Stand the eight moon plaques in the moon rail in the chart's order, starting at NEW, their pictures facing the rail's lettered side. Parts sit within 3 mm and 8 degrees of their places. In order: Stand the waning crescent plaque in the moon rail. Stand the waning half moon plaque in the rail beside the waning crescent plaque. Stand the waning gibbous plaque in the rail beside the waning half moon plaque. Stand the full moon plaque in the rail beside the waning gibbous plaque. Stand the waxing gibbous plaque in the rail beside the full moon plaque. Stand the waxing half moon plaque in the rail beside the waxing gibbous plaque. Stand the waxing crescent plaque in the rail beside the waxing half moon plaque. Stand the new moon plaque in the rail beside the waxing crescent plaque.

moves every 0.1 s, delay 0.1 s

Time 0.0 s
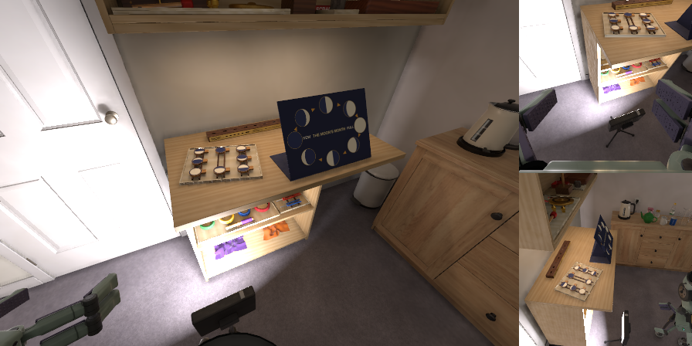C539 R428581279497554584600496506120e431636209

hold
B500499501
B501496503
B503491507
B504487511
B506482515
B507479517
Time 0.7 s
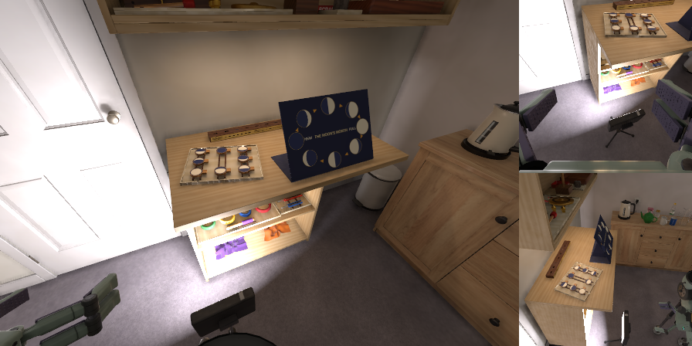C539 R428581279497554584600496506120e431636209

B508475520
B509472523
B511468527
B512465529
B512463530
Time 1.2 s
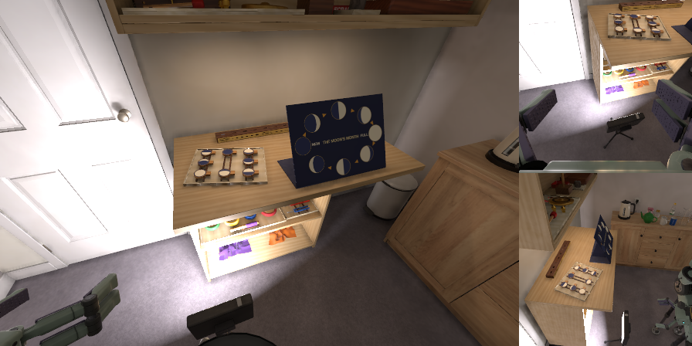C539 R428581279497554584600496506120e431636210

B513461532
B514459534
B514458536
B515456537
B515456537
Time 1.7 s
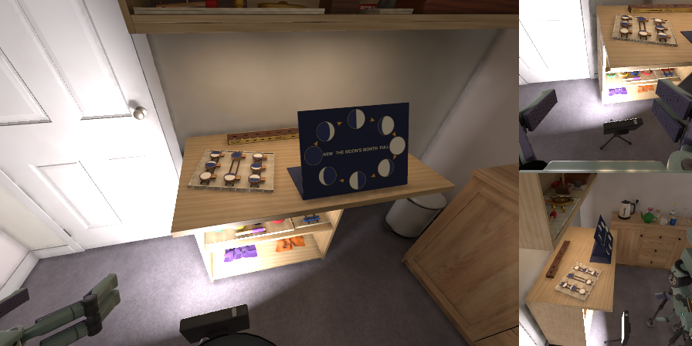C539 R428581279497554584600496506120e431636209

B515456536
B515456537
B515457536
B515457535
B514459533
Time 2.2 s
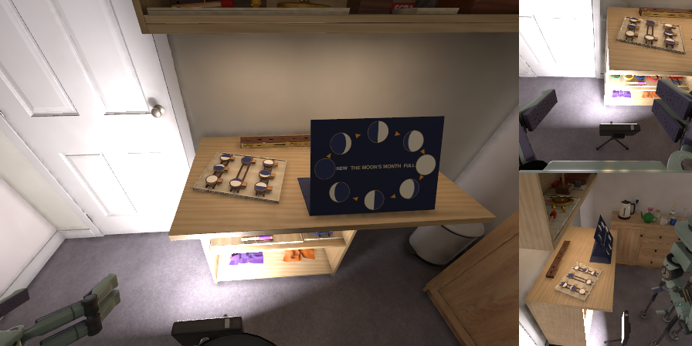C539 R428581279497554584600496506120e431636210

B512462531
B511465530
B511467528
B510469525
B509472523
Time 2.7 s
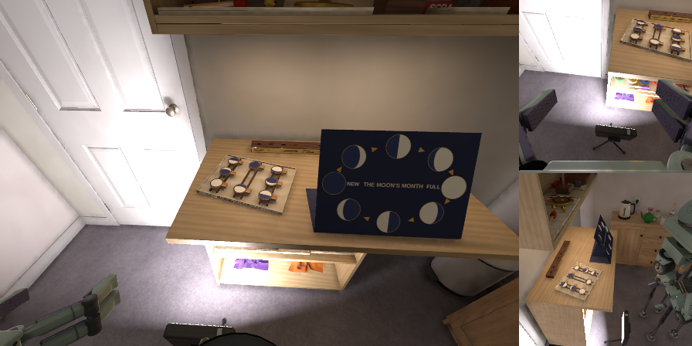C539 R428580279497554584600496506120e431636210

B508477519
B507481516
B505485513
B503488510
B502492506
